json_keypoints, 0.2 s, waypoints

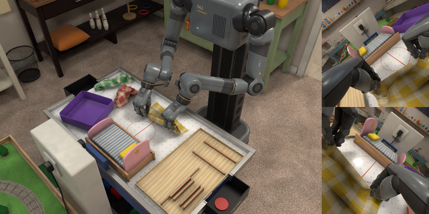R 536 -65 25, 0 6 -100, 99 11 0, 0, tips 16 37 125, 24 51 125, 6 51 126, -13 47 121. L 538 104 70, 0 -4 -100, -99 13 -1, 0, tips 16 -39 124, 24 -52 125, 6 -52 125, -13 -48 121. Base. Camera 1203 753 1070, -50 -52 -69, -70 72 -4
{"right": {"points": [536.8, -71.7, 144.5, 526.3, -66.1, 24.6, 546.2, -64.0, 24.7], "thumb": [16.0, 36.6, 124.7], "index": [23.8, 51.1, 125.1], "middle": [5.6, 51.0, 126.2], "ring": [-12.6, 47.2, 121.2]}, "left": {"points": [537.1, 109.0, 189.8, 527.7, 105.0, 69.9, 547.5, 102.4, 70.1], "thumb": [16.1, -39.4, 124.3], "index": [23.9, -52.1, 125.5], "middle": [5.6, -51.8, 125.1], "ring": [-12.6, -48.0, 121.2]}, "base": [0.0, 0.0, 0.000]}

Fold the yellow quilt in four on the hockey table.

{"right": {"points": [536.5, -72.5, 157.2, 526.1, -66.2, 37.4, 546.7, -63.9, 37.5], "thumb": [20.3, 65.2, 113.1], "index": [22.9, 33.6, 117.2], "middle": [5.6, 41.7, 121.2], "ring": [-12.2, 47.2, 121.2]}, "left": {"points": [536.6, 109.5, 189.8, 527.6, 105.3, 69.8, 547.4, 102.6, 70.1], "thumb": [20.3, -65.7, 113.5], "index": [22.9, -35.3, 118.5], "middle": [5.6, -44.7, 121.3], "ring": [-13.1, -48.2, 121.2]}, "base": [0.4, 0.0, 0.001]}
